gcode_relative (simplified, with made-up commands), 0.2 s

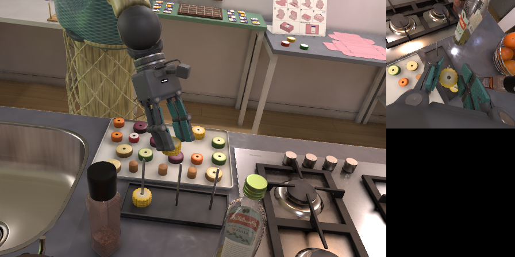R 993 -157 188, 55 14 -82, 26 -96 1, 42. Base. Camera 1476 -419 592, -70 44 -56, 46 88 11

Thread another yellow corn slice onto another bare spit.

G91 G1 X17.5 Y5.4 Z-0.4 A0.0 B0.0 C0.0 S40.7
